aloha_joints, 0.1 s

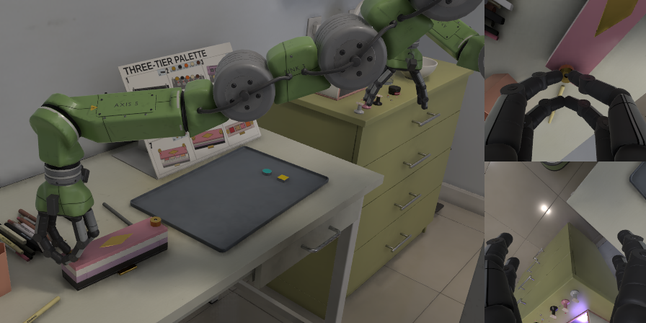R joints 10 -38 95 50 129 136 66, 436 -259 203, 0 0 -100, 60 80 0, 126, tips 18 -74 147, 18 74 147, -18 74 147, -18 -74 147. L joints 53 45 11 26 26 -97 19, 418 667 76, -4 5 -100, -75 -66 0, 5, tips 19 10 145, 18 -11 145, -18 -6 143, -18 5 143. Torso joints 757. Base. Camera -418 964 695, 69 -57 -44, -61 -79 6
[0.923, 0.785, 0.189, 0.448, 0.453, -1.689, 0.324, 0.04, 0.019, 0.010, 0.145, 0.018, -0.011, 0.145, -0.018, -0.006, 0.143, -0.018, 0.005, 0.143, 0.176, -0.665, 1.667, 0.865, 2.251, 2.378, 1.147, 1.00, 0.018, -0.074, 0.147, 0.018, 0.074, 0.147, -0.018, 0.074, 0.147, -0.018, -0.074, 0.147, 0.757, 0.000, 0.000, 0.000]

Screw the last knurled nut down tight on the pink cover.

[0.924, 0.786, 0.155, 0.487, 0.449, -1.656, -0.141, 0.00, 0.019, 0.006, 0.143, 0.018, -0.003, 0.142, -0.018, -0.004, 0.142, -0.018, 0.003, 0.141, 0.174, -0.664, 1.668, 0.864, 2.250, 2.379, 1.148, 1.00, 0.018, -0.074, 0.147, 0.018, 0.074, 0.147, -0.018, 0.074, 0.147, -0.018, -0.074, 0.147, 0.757, 0.000, 0.000, 0.000]
